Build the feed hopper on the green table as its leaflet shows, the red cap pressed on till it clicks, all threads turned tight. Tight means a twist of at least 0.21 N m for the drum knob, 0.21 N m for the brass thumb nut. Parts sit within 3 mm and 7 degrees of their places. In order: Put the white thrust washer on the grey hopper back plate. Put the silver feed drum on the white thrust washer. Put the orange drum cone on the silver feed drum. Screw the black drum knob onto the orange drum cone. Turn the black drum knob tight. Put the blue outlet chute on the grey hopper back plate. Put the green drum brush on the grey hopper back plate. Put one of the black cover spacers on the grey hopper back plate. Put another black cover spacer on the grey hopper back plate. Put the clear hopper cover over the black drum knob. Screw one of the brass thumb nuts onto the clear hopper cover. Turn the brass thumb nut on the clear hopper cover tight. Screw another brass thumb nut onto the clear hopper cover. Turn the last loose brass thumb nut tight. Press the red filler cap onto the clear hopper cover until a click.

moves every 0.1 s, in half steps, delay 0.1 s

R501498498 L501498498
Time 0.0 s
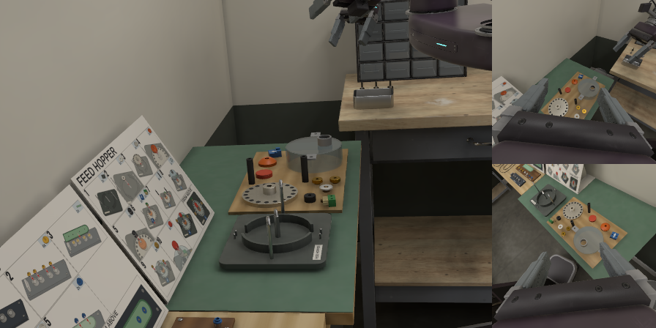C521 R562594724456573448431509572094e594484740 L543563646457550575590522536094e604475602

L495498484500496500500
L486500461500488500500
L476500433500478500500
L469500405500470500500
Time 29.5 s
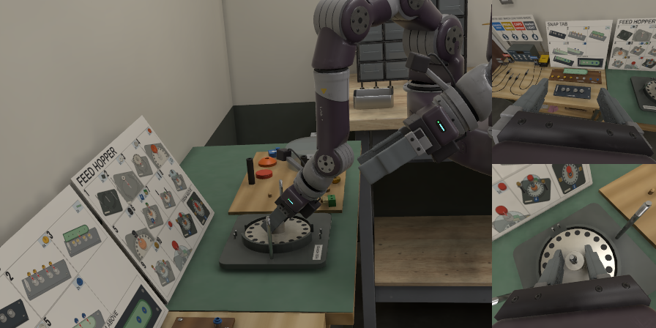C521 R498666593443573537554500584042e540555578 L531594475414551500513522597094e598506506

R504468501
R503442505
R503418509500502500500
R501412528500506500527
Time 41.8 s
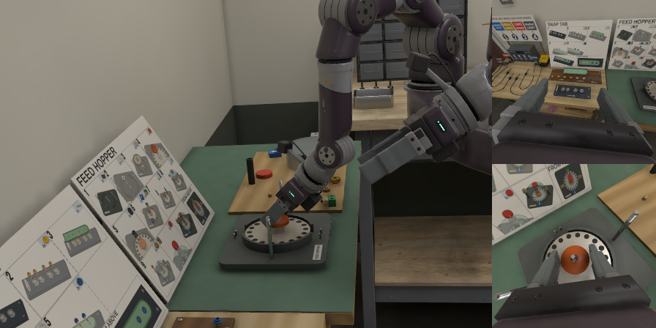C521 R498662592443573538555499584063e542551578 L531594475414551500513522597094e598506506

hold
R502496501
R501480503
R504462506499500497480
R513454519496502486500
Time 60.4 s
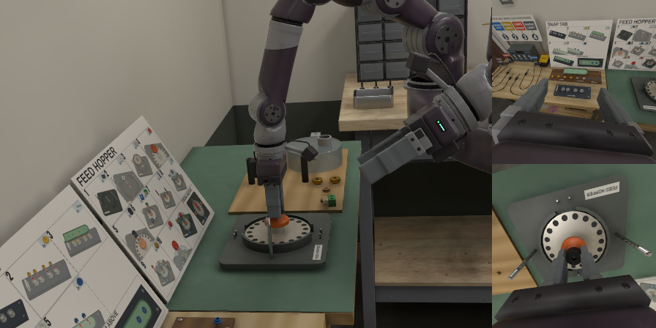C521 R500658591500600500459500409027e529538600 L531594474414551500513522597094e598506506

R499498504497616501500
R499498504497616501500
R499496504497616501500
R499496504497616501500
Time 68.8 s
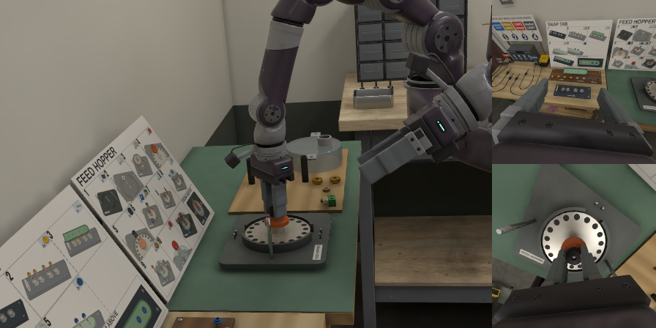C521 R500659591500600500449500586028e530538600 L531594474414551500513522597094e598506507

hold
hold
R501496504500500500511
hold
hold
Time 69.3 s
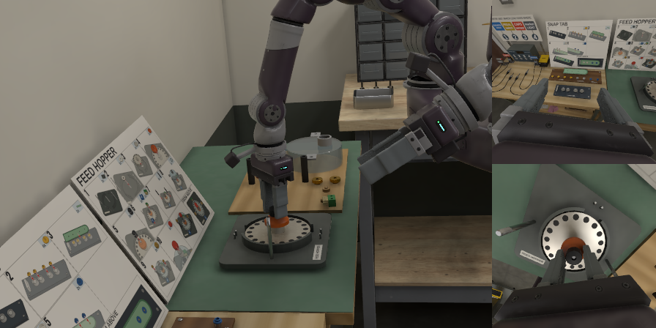C521 R500658591500600500450500587039e530538600 L531594475414551500513522597094e598506507

hold
R502498501500492500500
R502498501500454500500
R502498501500410500500
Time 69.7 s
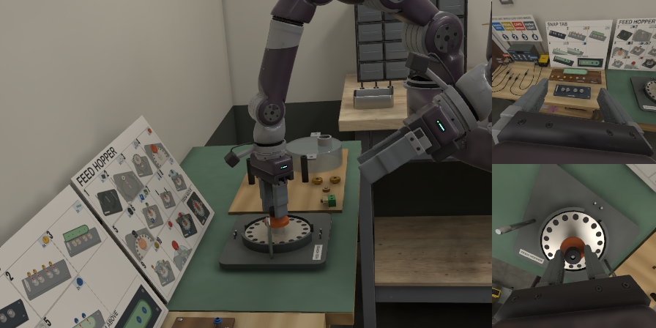C521 R500658591500600500439500579039e530538601 L531594475414551500513522597094e598506507

R504500501500388500500
R504500501500386500500
R502498501500384500500
R499498502499384502500
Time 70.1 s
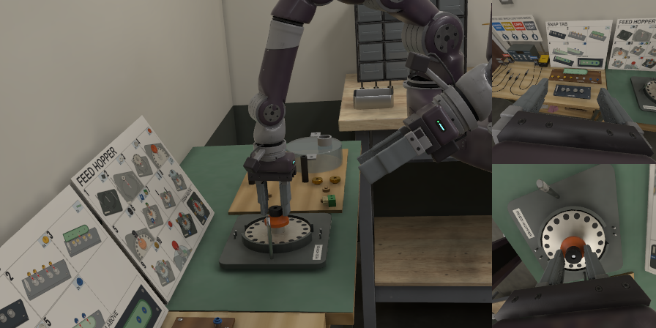C521 R500658591500600500401500510039e530538600 L531594475414551500513522597094e598506507

R501498503499384502500
R501498503500386500500
R502498501502384501500
R502498501500384500500
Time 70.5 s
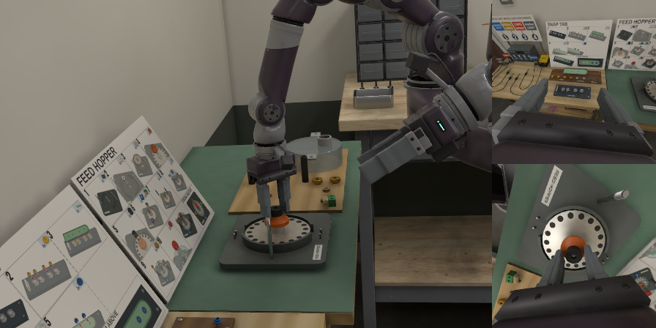C521 R500658591500600500426500433039e530538601 L531594475414551500513522597094e598506507

R502498501500384500500
R501498503499384502500
R501498503499384502500
R502498501500384500500
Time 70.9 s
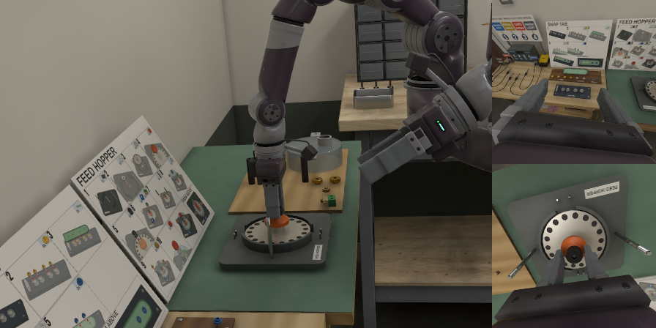C521 R500658591500600499500499400039e530538601 L531594475414551500513522597094e598506507

R500498500502386501500
R502500501502386501500
R501498503499384502500
R501498503500384500500
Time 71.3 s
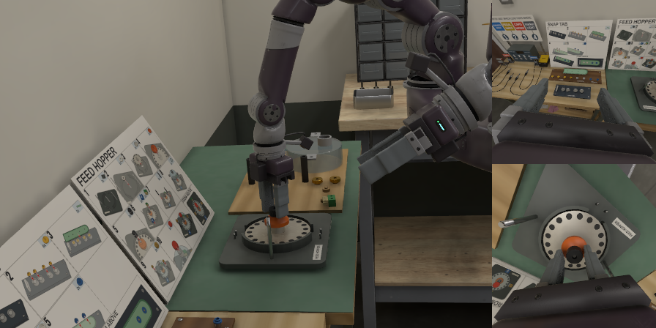C521 R500658591500600499574500433039e530538601 L531594475414551500513522597094e598506507

R501498503500384500500
R502500501501384503500
R502498501499386502500
R502498501500384500500
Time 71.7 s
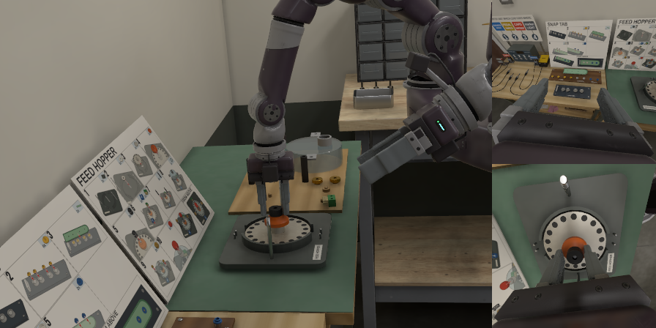C521 R500658591500600499600500500039e530538601 L531594475414551500513522597094e598506507

R501498503500384500500
R501500503501384503500
R502500501499384502500
R502498501499386502500
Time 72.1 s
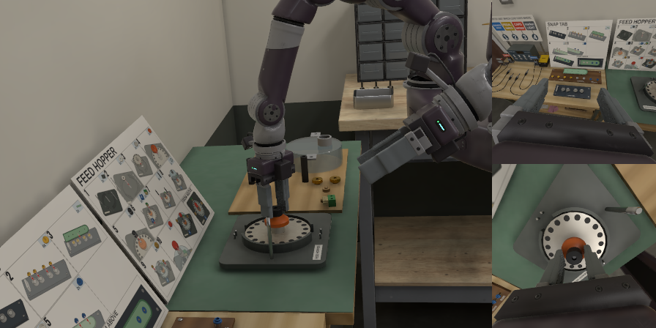C521 R500658591500600500559500581039e530538601 L531594475414551500513522597094e598506507

R501498503499386502500
R501498503501392503500
R502498501500430500500
R502498501500472500500
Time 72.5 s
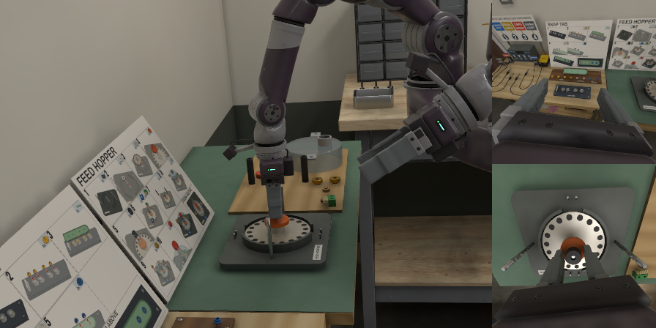C521 R500658591500600500496500600039e530538601 L531594475414551500513522597094e598506507

hold
R501498503500500500462
R502498501500502500500
hold
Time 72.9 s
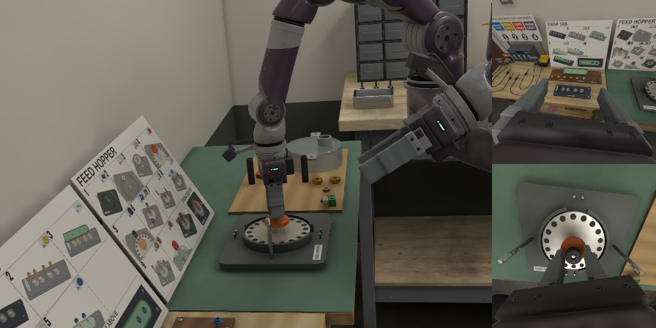C521 R500658591500600499490501600028e530538601 L531594475414551500513522597094e598506507

hold
R501498503500508500500
R501498503500546500500
R501498503500588500500
R501498503500610500500
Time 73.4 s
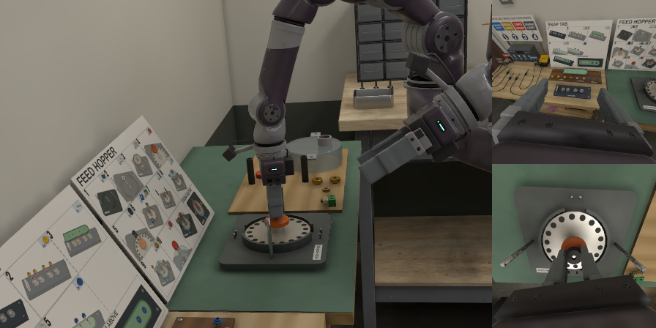C521 R500658591500600500513500599028e531538601 L531594475414551500513522597094e598506507

R501498503500616500500
R501498503498616499500
R501498503498616499500
R501498503498616499500
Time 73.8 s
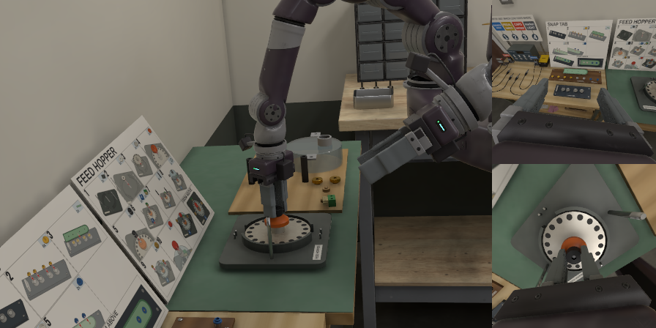C521 R500658591500600500582500558028e531538601 L531594475414551500513522597094e598506507

R499498502500616500500
R499498502500616500500
R499498502498616499500
R499498502498616499500
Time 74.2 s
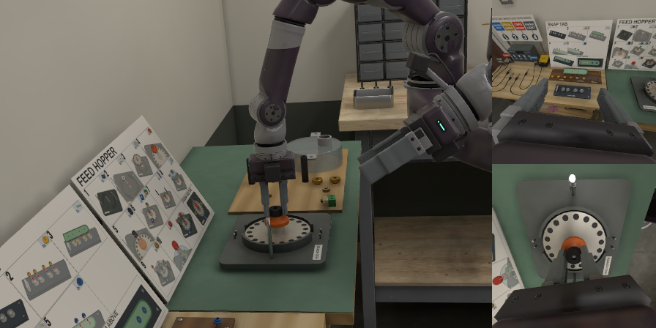C521 R500658591500600500598500478028e531538601 L531594475414551500513522597094e598506506

R499498502498616499500
R499498502498616499500
R499498502498616499500
R499498502498616499500
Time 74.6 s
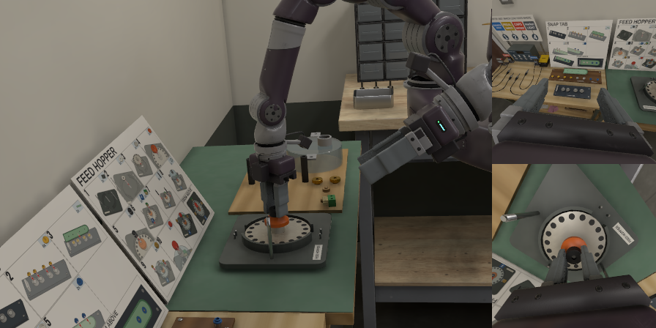C521 R500658591500600500558500418028e531538601 L531594474414551500513522597094e598506506

R499498502498616499500
R499498502498614499500
R499498502498616499500
R499498504498616499500
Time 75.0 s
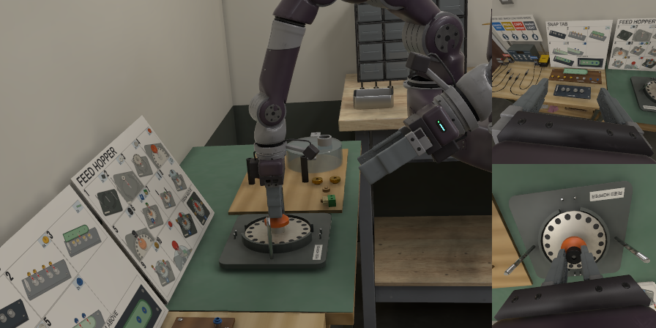C521 R500658591500600500469500405028e531539601 L531594474414551500513522597094e598506506

R499498504498616499500
R499498504499616502500
R499498504499616502500
R499496504500616500500
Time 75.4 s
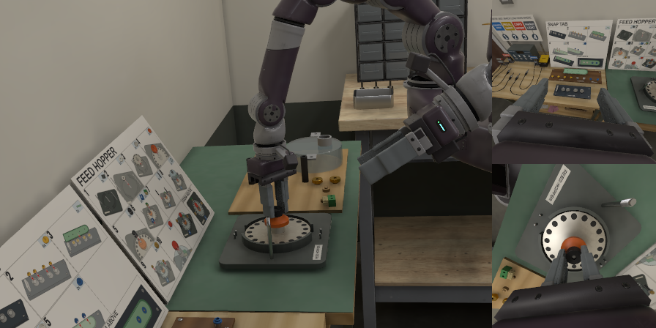C521 R500658591501600500413500450028e530539601 L531594474414551500513522597094e598506506

R499496504500616500500
R499496504500616500500
R499496504500616500500
R501496504500616500500
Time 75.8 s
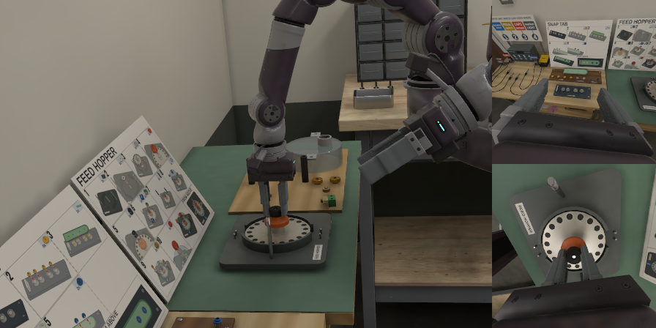C521 R500659591500600500405501531028e531539601 L531594474414551500513522597094e598506506

R501496504500608500500
R501496504500568500500
R501496503500528500500
hold
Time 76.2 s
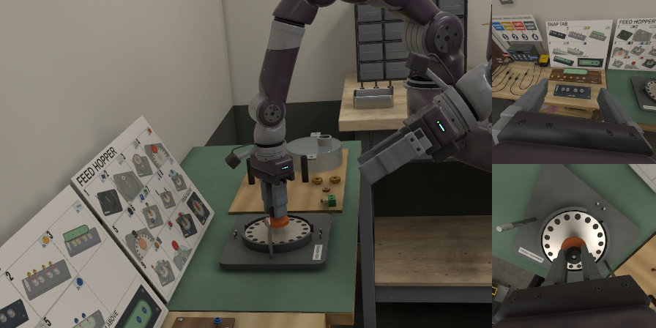C521 R500659591500600500449500586028e531539601 L531594474414551500513522597094e598506507

hold
R501496503500498500510
hold
R501498503500500500500
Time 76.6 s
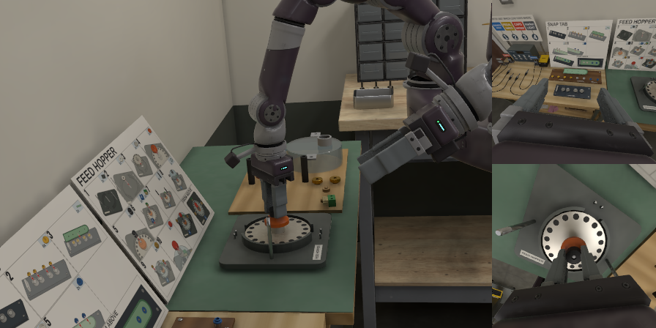C521 R500658591500600500450500586038e531538601 L531594475414551500513522597094e598506507

R501500503
R501498503500492500500
R502498501500454500500
R502498501500412500500
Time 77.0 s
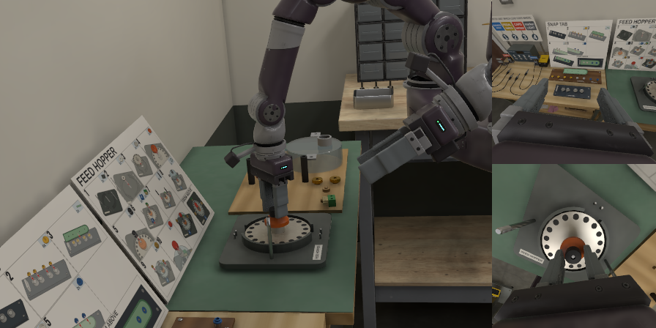C521 R500658591500600500439500579038e531538601 L531594475414551500513522597094e598506507

R502498501500388500500
R501498503499384502500
R501498503499384502500
R501500503500384500500
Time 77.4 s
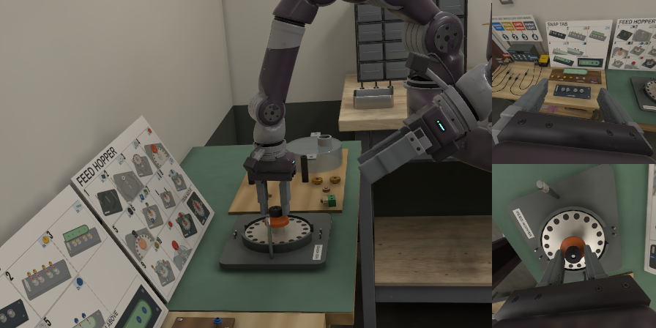C521 R500658591500600500401500510038e531538601 L531594475414551500513522597094e598506507

R502500501500384500500
R502498501500384500500
R502498501499384502500
R501498503500384500500
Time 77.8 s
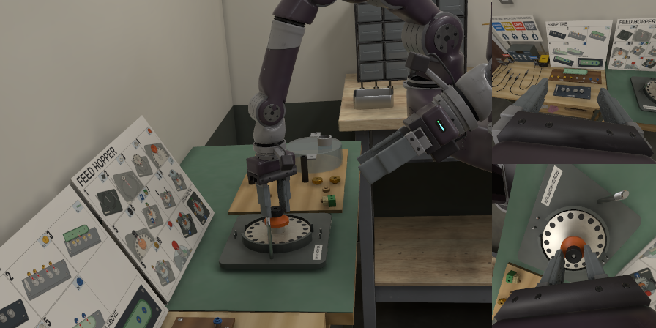C521 R500658591500600499426499433038e531539601 L531594475414551500513522597094e598506507

R501498503502386501500
R502498501500386500500
R502500501500384500500
R501500503500384500500
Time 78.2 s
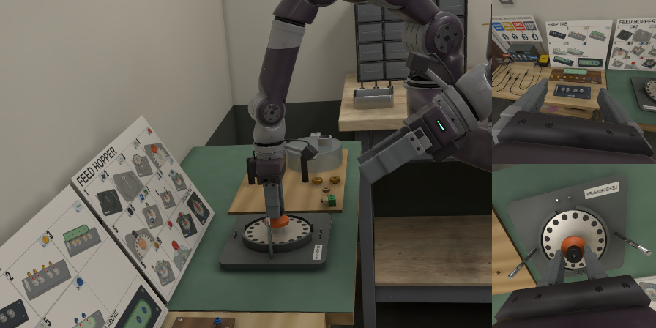C521 R500658591500600499500499400038e531539601 L531594475414551500513522597094e598506507

R501498503499384502500
R502498501499384502500
R502498501502384501500
R502498501502386501500
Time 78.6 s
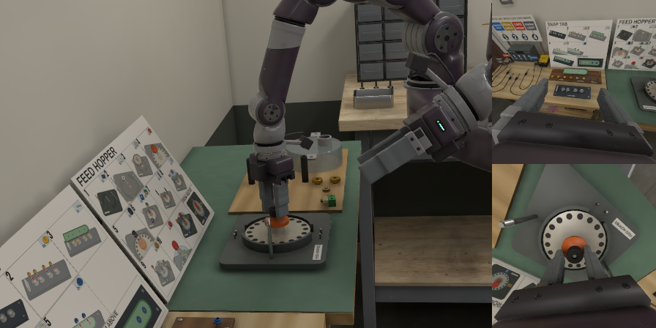C521 R500658591500600499567499426038e531539601 L531594475414551500513522597094e598506507

R501498503500386500500
R501498503499384502500
R501498503499384502500
R502498501501384503500
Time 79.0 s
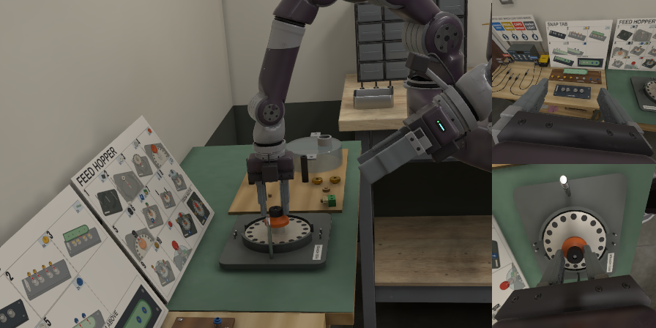C521 R500658591500600499600500510038e531539601 L531594475414551500513522597094e598506507

R502498501502384501500
R502498501500384500500
R502500501500384500500
R501500503499384502500
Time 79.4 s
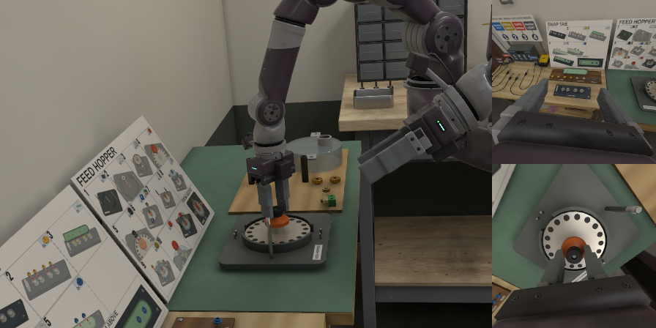C521 R500658591500600500568500574038e531539601 L531594475414551500513522597094e598506507

R501498503499384502500
R501498503499394502500
R502498501500432500500
R502498501500474500500
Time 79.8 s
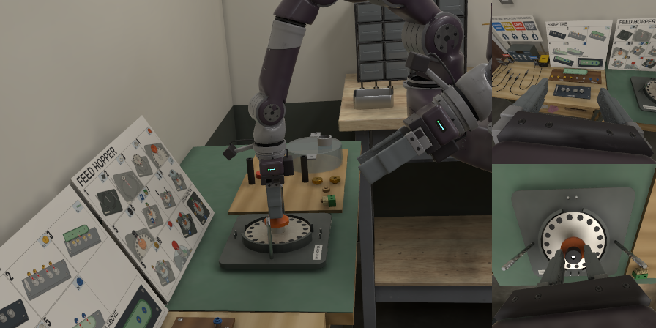C521 R500658591500600499493501600038e531539601 L531594475414551500513522597094e598506507

hold
R501498503500500500462
hold
hold
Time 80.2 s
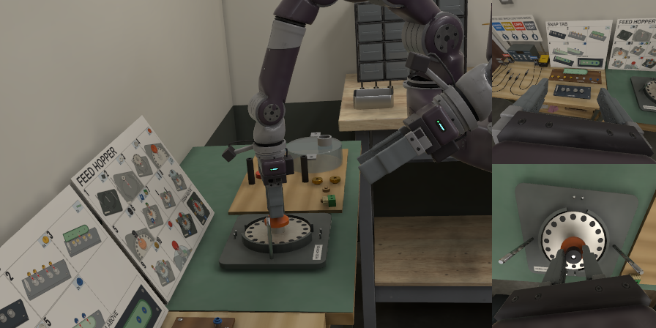C521 R500658591500600500491501600028e531539601 L531594474414551500513522597094e598506507

hold
R501498503500508500500
R501498503500546500500
R501498503500590500500
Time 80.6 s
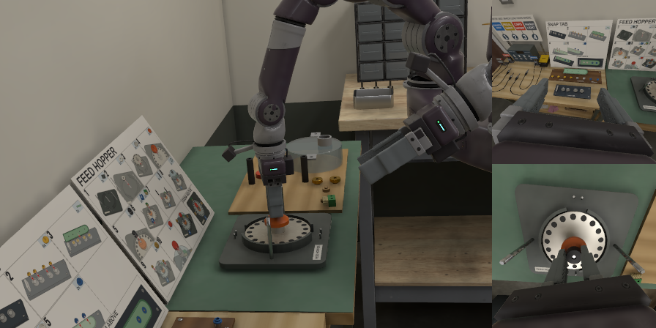C521 R500658591500600499496501600028e531539601 L531594475414551500513522597094e598506507

R501498503500612500500
R501498503500614500500
R501498503500616500500
R501498503498616499500
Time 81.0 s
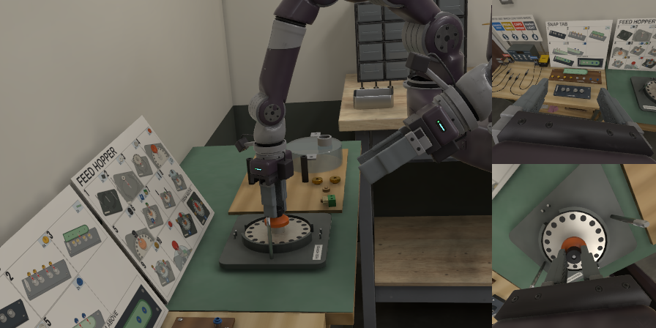C521 R500658591500600500575500566028e531539601 L531594475414551500513522597094e598506507

R501498503498616499500
R501498503500616500500
R499498502500616500500
R499498502498616499500
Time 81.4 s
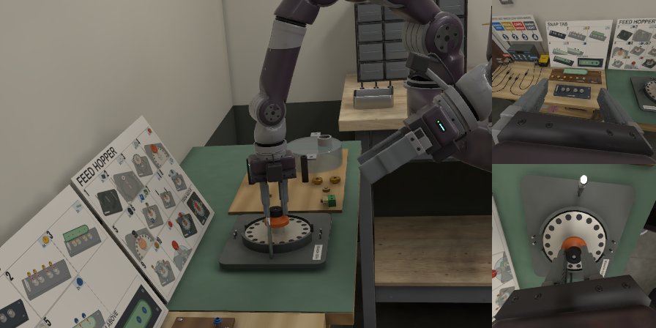C521 R500658591500600500599500488028e531539601 L531594475414551500513522597094e598506507

R499498502498616499500
R499498502498616499500
R499498502500616500500
R497498501500616500500
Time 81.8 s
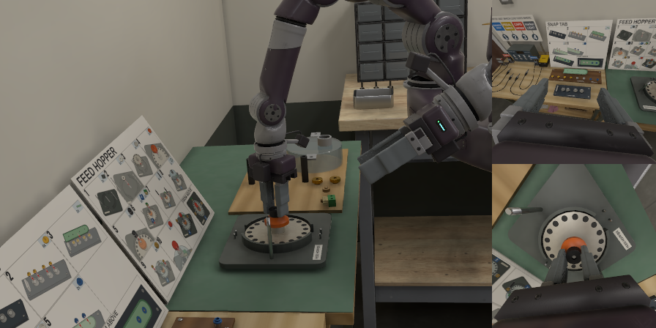C521 R500658591500600500559500419028e531539601 L531594475414551500513522597094e598506506

R497498501498618499500
R499498502498618499500
R501498503498618499500
R503498503498618499500
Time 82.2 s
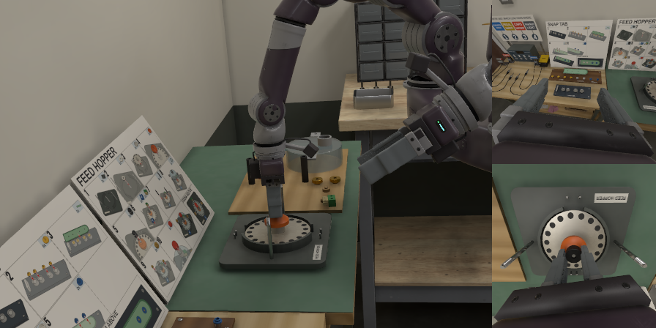C521 R500658591500600500479500402029e531539601 L531594475414551500513522597094e598506506

R501498503498618499500
R501498503500608500510
R502498501500570500500
R502498501498530499500
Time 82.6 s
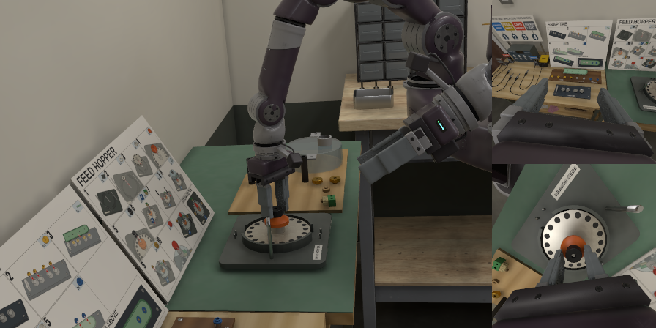C521 R500658591500600500422500437039e531539601 L531594475414551500513522597094e598506507

hold
hold
hold
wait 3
R502500501500546500500
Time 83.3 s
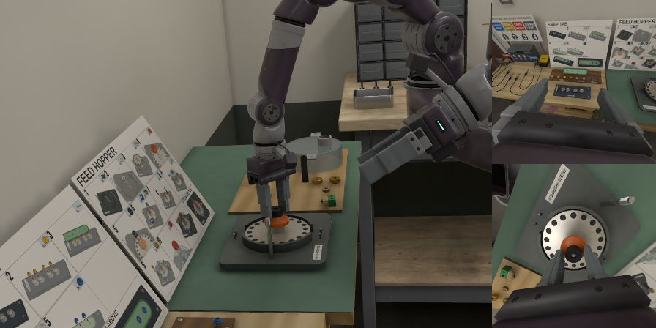C521 R500658591500600499419500442039e531539601 L531594475414551500513522597094e598506507

R502500501500592500500
R502498501500614500500
R501498503500608500500
R501498503500570500500
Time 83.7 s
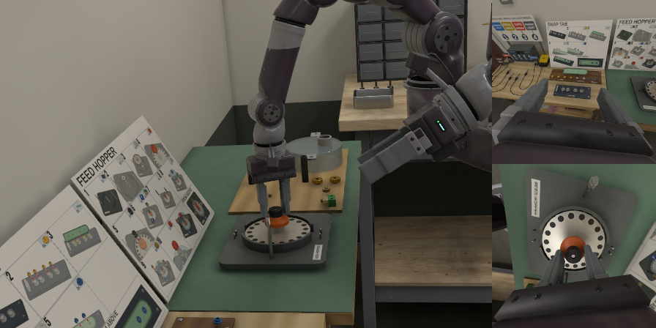C521 R500658591500600500400500500039e531539601 L531594475414551500513522597094e598506507

hold
R502498501
hold
R502496501
R502478501
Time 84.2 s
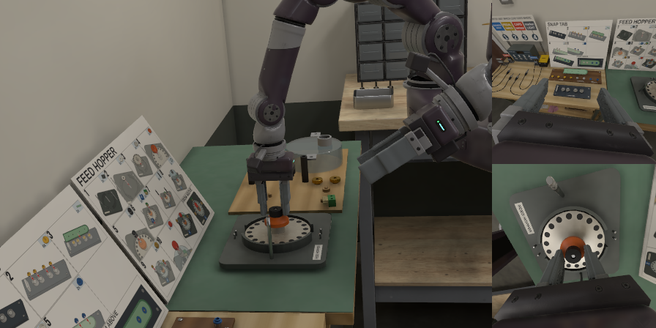C521 R500658591500600500402500521039e531539601 L531594475414551500513522597094e598506507

R503460505500502500512
R503448516497504501500
R502446532497508501500
R503460560496516501500
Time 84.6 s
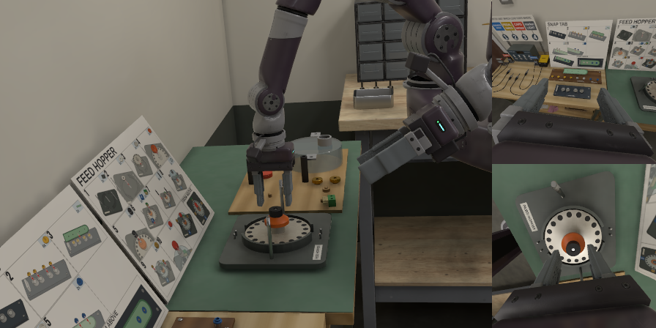C521 R500650593499600499403500523051e535531604 L531594475414551500513522597094e598506506

R504478588493522502500
R504492607491526503500
R504496613491528503500
R504496613491530503500
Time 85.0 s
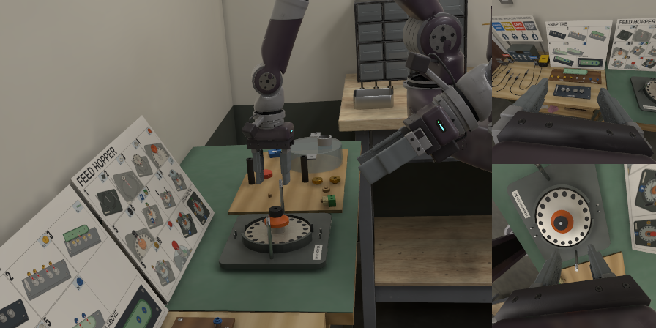C521 R501646611497600493407500538051e537527619 L531594475414551500513522597094e598506506

R504496613492530504500
R504496613494528504500
R504498613494528506500
R504502613494530506500
